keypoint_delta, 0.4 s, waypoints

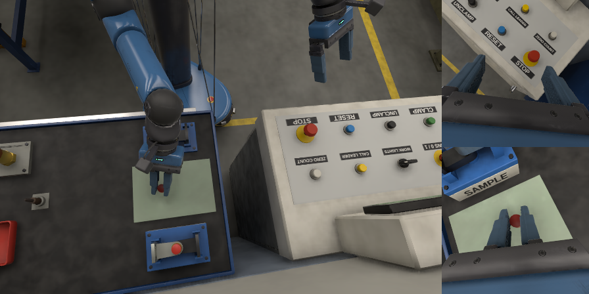R -89 624 72, -8 74 -66, -99 0 13, 20. L 333 483 367, 44 77 -47, -73 0 -68, 94. Base. Camera 676, 10 95 29, 99 -10 0

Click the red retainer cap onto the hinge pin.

R506470583480499502520499497 L500500501 B500500500
